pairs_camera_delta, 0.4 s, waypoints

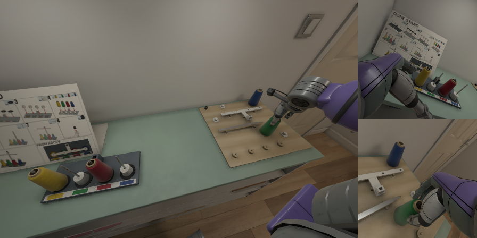R 432 3 534, 0 70 72, 73 -49 48, 36, tips 15 18 125, 24 68 126, 6 70 125, -10 41 66. L -463 262 184, 73 1 69, 55 60 -58, 96, tips 15 12 123, 21 -106 124, 4 -106 125, -13 -107 122. Base. Head -29 46. Camera 490, 0 -70 -72

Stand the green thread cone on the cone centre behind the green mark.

R: position x=+0 y=-6 z=-6 grip=-17 thumb thumb_x=+1 thumb_y=+12 thumb_z=-2 index index_x=-1 index_y=-4 index_z=-1 middle middle_x=+0 middle_y=-4 middle_z=-1 ring ring_x=+0 ring_y=+0 ring_z=-3 | L: position x=+0 y=+0 z=+0 rotation rx=-0.3 ry=+0.0 rz=+0.1 | base forward=+0 left=+0 turn_left=+0.0 | head pan=+0.1 tilt=+0.0
